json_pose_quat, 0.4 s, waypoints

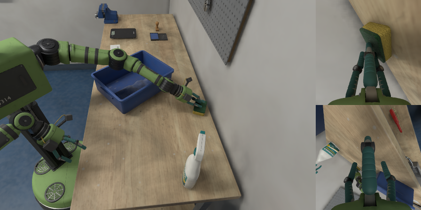R 433 25 976, 47 34 -81, -65 -48 -58, 80. L 671 642 929, 71 50 -51, -41 -29 -86, 23. Camera 919 -80 1690, -41 54 -74, 78 63 3
{"right": {"position": [0.433, 0.025, 0.976], "rotation": [0.273, -0.849, 0.430, -0.141], "gripper": 0.080}, "left": {"position": [0.671, 0.642, 0.929], "rotation": [0.441, -0.770, 0.400, -0.229], "gripper": 0.023}}

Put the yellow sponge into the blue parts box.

{"right": {"position": [0.433, 0.026, 0.976]}, "left": {"position": [0.577, 0.546, 0.925], "rotation": [0.270, -0.847, 0.437, -0.136]}}
